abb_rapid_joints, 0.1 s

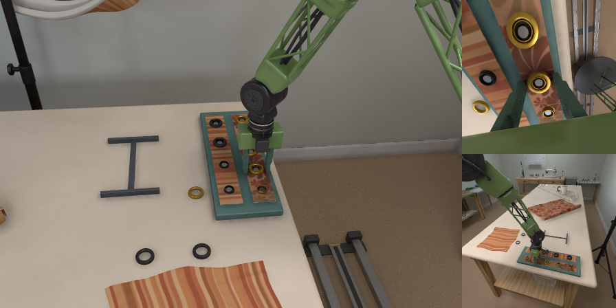R joints 7 36 118 0 26 47, 745 -86 29, 0 0 -100, -81 -58 0, 50. Torso joints 666. Base. Camera 419 741 784, 34 -70 -62, -88 -47 4
MoveAbsJ [7.2,36.4,117.6,0.4,25.9,46.7], vmax, fine, tool0;
g_MoveTo 50.1;
Set_torso [665.7];
Set_base [0.0,0.0,0.0];

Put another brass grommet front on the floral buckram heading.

MoveAbsJ [7.1,36.2,117.5,0.4,26.3,46.8], vmax, fine, tool0;
g_MoveTo 51.6;
Set_base [0.1,-0.2,0.0];
